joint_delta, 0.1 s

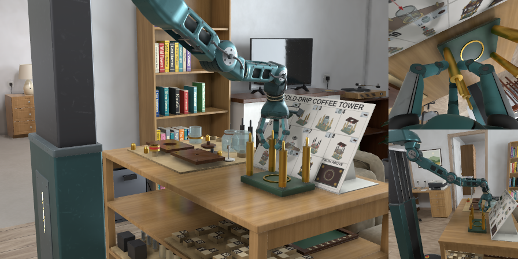R joints -11 48 36 13 -64 147, 609 101 936, -21 -18 -96, -73 -62 28, 22, tips 0 -20 151, 16 9 151, -17 10 152. Torso joints 802. Base. Camera -428 -1109 1273, 51 84 -18, 86 -52 -1

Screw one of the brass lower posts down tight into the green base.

R501501498556455321503t500499500i502501499m500501500 B500500500
